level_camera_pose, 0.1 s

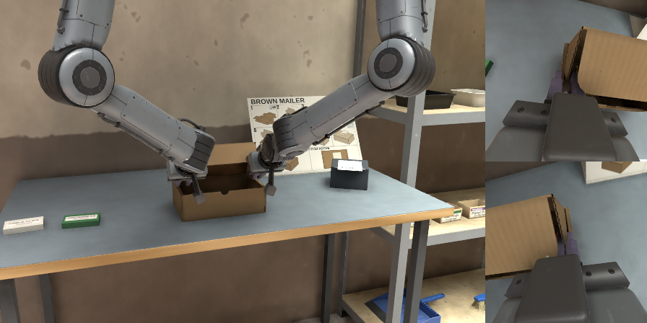R 40 362 1206, -24 56 79, 96 0 29, 6. L -161 358 1129, -24 56 79, 96 0 29, 18. Base. Camera 467, 0 26 97, 100 0 0
R510590551476556579596500529006 L460590532476556579596500529018 B500500500

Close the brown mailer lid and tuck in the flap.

R510591551476556579596500529005 L462587525476556579596500529018
